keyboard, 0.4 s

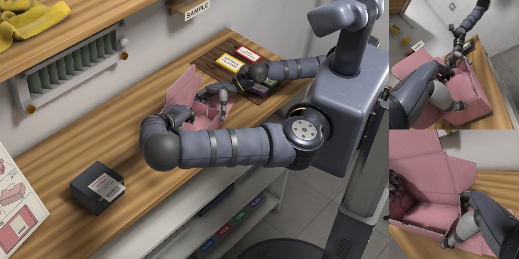R 102 1369 1465, -39 62 -69, -87 0 49, 96, tips 13 -14 122, 19 115 119, 4 111 124, -12 103 121, -27 102 104. L 31 1299 1311, 18 92 34, -43 38 -82, 57, tips 16 -3 125, 21 -75 125, 4 -75 125, -13 -76 122, -28 -78 110. Base. Camera 2268, 3 70 71, 100 -5 0

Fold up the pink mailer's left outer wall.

R> middle 0 -1 0 L> a8 r15 s16 i1 q1 l1 x27 thumb 0 -9 -2
